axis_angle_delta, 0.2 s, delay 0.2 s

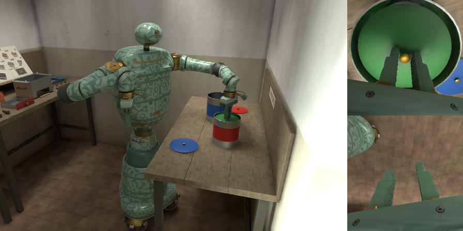R 383 -376 1066, 1 0 -100, 77 -64 0, 33. L 555 181 985, 0 0 -100, -1 -100 0, 20. Base. Camera 1238 -951 1537, -65 65 -39, 71 71 1

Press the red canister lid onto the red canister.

right position: 0.0 0.0 0.0
left position: 0.0 0.1 1.5; rotation: 0.22 0.87 0.44 0.1
base: 0.0 0.0 0.0
